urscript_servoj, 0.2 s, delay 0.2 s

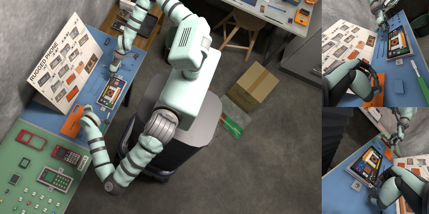R joints 82 49 -115 108 65 -13 15, 374 -83 824, 0 0 -100, 16 99 0, 0, tips 15 30 90, 15 47 92, 5 37 58. L joints 14 55 -30 122 -145 67 158, 374 198 862, 0 0 -100, -64 77 0, 0, tips 14 -33 88, 17 -45 91, 6 -37 51. Torso joints 295. Base. Camera 80 625 2297, -1 -40 -92, -91 -38 17
servoj([1.4298, 0.8574, -2.0003, 1.8871, 1.1285, -0.2211, 0.2548]) # right
rq_move(255) # right
set_thumb([0.015, 0.030, 0.090]) # right
set_index([0.015, 0.047, 0.092]) # right
set_middle([0.005, 0.037, 0.058]) # right
servoj([0.2411, 0.9580, -0.5201, 2.1377, -2.5316, 1.1743, 2.7608]) # left
rq_move(255) # left
set_thumb([0.014, -0.033, 0.088]) # left
set_index([0.017, -0.045, 0.091]) # left
set_middle([0.006, -0.037, 0.051]) # left
set_torso([0.295])
set_base([0.000, 0.000, 0.0000])

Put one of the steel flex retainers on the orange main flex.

servoj([1.3008, 0.7643, -1.8273, 1.9818, 0.9607, -0.4714, 0.4816]) # right
set_thumb([0.015, 0.033, 0.089]) # right
set_index([0.016, 0.045, 0.090]) # right
servoj([0.2433, 0.9596, -0.5188, 2.1414, -2.5322, 1.1780, 2.7631]) # left
set_thumb([0.020, -0.056, 0.070]) # left
set_index([0.022, -0.024, 0.071]) # left
set_middle([0.005, -0.037, 0.055]) # left
set_torso([0.294])
set_base([0.000, 0.000, 0.0004])
